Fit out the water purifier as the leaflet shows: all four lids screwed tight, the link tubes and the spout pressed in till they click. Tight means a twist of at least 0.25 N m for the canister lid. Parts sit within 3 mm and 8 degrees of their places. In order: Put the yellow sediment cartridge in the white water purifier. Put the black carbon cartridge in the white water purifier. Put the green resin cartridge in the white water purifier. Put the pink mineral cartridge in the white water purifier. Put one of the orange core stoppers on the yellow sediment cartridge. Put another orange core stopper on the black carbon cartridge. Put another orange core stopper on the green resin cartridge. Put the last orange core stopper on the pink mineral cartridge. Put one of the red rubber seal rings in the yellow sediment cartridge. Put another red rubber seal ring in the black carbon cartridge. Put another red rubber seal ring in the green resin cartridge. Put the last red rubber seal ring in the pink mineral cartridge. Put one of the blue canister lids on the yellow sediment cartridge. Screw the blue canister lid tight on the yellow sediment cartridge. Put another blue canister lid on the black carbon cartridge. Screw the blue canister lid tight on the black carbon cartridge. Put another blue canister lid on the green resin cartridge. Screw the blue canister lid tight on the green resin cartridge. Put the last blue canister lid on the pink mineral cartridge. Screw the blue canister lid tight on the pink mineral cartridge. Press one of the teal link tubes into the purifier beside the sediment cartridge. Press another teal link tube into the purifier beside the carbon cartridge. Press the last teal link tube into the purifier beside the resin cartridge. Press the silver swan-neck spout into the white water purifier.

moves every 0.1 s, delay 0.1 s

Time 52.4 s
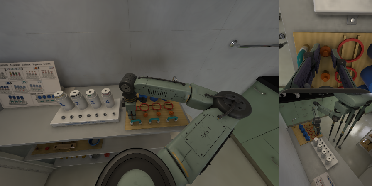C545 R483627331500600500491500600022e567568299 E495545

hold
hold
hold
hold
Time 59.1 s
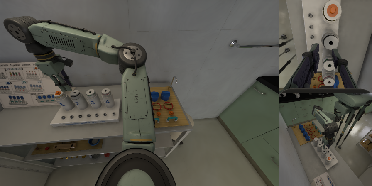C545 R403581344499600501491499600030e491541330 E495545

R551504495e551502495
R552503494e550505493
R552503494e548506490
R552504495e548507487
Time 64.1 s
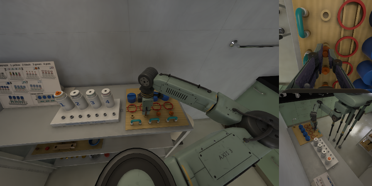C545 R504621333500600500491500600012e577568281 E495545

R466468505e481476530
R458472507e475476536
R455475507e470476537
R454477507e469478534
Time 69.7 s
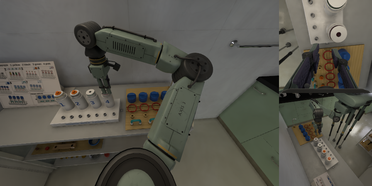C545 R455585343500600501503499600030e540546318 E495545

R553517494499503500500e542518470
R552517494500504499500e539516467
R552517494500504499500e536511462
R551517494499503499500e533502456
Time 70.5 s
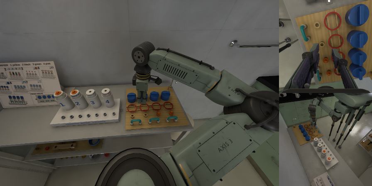C545 R501599338499600500513500599030e572556285 E495545

R548520494500503499500e513503458
R537521495e510509469
R526523497500501500500
R514520499
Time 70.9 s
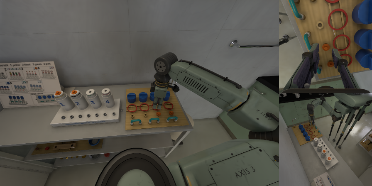C545 R519606336499600500517500599030e579560267 E495545

R504514500
R500508500
hold
R500501500
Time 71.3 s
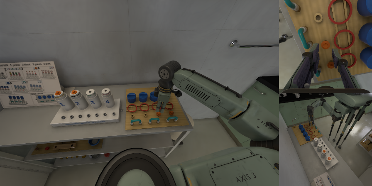C545 R525614335499600500517500598030e581564264 E495545

hold
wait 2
R501508500
R501518500
R501524500
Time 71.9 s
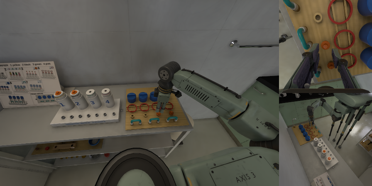C545 R525616335500600500517500598030e581565265 E495545

R501524500e500508501
R500519500
R500512500
R500505500
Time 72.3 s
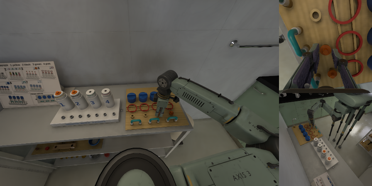C545 R525626335500600500517500598030e581569264 E495545

hold
hold
R500500500500500500470
hold
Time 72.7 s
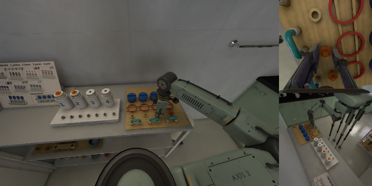C545 R525627335500600500517500598030e581570264 E495545

hold
hold
hold
hold
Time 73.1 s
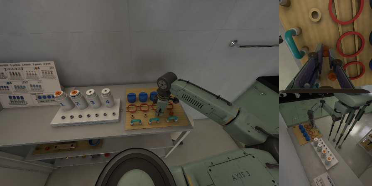C545 R525627335500600500517500598013e581570264 E495545

hold
hold
hold
hold
R500494500
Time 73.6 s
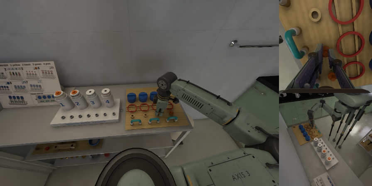C545 R525627335500600500517500598012e581570264 E495545

R500488500
R500481500
R499475501
R489470502e494481511
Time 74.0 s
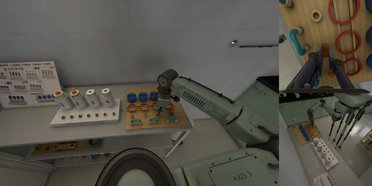C545 R525622335500600500517500598012e581568264 E495545

R477468504e492478519
R466471505e488477528
R459476506e484478534
R454479508e482480537
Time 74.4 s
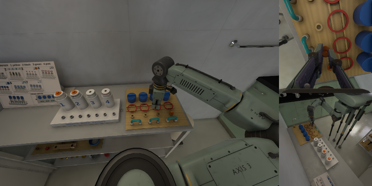C545 R516609337500600500517500598012e578559272 E495545

R452481508e479481538
R452482507e475481538
R453482507e473481535
R452482507e470481534
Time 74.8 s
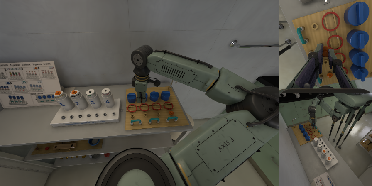C545 R497601339500600500517500598012e568550288 E495545

R452481508e469491538
R452482508e467499541
R453483508e465495535
R452482508500500500500e460486529
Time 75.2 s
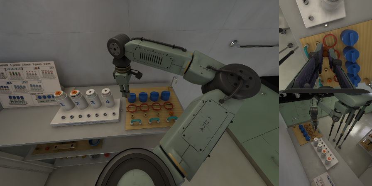C545 R474592343500600500517500598012e555545305 E495545

R452482507e460493529
R453482507e459501530
R453483508e457497525
R453483507e456490517
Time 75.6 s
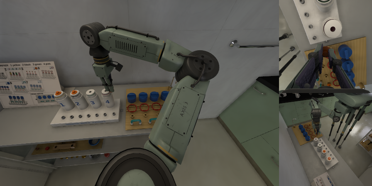C545 R452584346500600500517500598012e536542319 E495545

R453483507e455488513
R455486507e456491511
R458491506e460494508
R466499505e469498506
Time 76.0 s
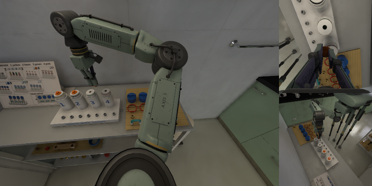C545 R432577350501600499517501598012e515538326 E495545

R477506504
R489510503
R497511501
R500508500
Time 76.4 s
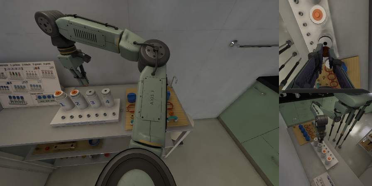C545 R421578351500600500517500598012e505538328 E495545

R501504500
hold
R500500500
hold
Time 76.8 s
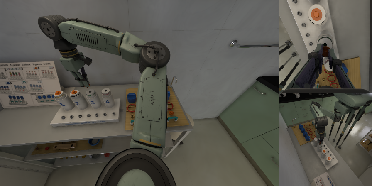C545 R421580351500600500517500598012e506539329 E495545

hold
R500510499
R501519499
R501520500e505506502
R500516500
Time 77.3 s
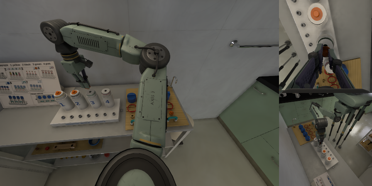C545 R421583351500600500517500598012e507541330 E495545

R500513499
R500511499
R500509500
R500506501
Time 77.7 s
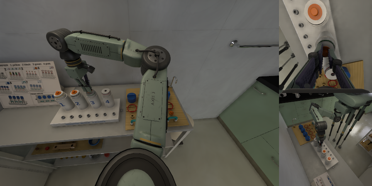C545 R421591351500600500517500598012e508543330 E495545

R500504500
hold
hold
R500501500500500500514
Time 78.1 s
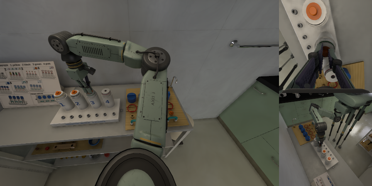C545 R421592351500600500517500598012e508544331 E495545

R500501500500500500513
hold
hold
hold
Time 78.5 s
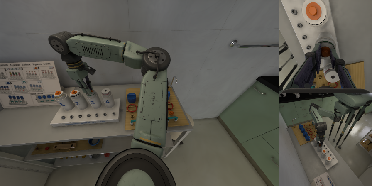C545 R421593351500600500518500598025e508544331 E495545

R500500500
R500495500500500500505
R500486500
R506480499e503489495
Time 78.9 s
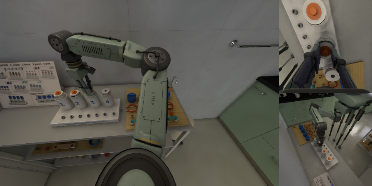C545 R421591351500600500518500598027e508544330 E495545

R517478498500499500500e514489492
R531485497e527494490
R543497496500498500500e540501489
R551505495499497500500e547506487
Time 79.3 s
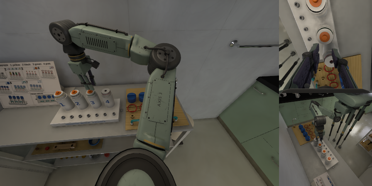C545 R431583350500600501516499599030e514540327 E495545

R552508494499497500500e548509484
R552510494500497499500e546512482
R552511494500497499500e545514479
R553511494499497500500e543515477
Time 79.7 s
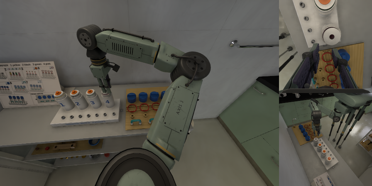C545 R451587348500600501512499599030e535544320 E495545

R553511494499497500500e542516474
R551511495499496499500e539517473
R552511495499496499500e537519471
R551510494500496499500e534509464
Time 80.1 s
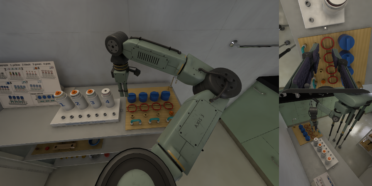C545 R477592345500600500506500600030e554551309 E495545

R551511494500496499500e531501458
R551511494499497499500e528503458
R552511495499497500500e524500456
R552511495500496500500e522504456
